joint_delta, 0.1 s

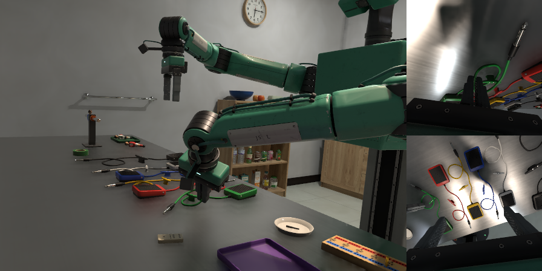R joints 104 34 -92 82 -79 97 -131, 665 -196 268, 0 0 -100, 0 -100 0, 110. L joints 80 29 -95 77 116 -66 77, 636 62 29, -22 -51 -83, 66 -71 25, 4. Torso joints 590. Camera 898 759 277, -34 -93 -13, -94 34 5

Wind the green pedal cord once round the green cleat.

R500500500499500500499500 L512535468609429629739496
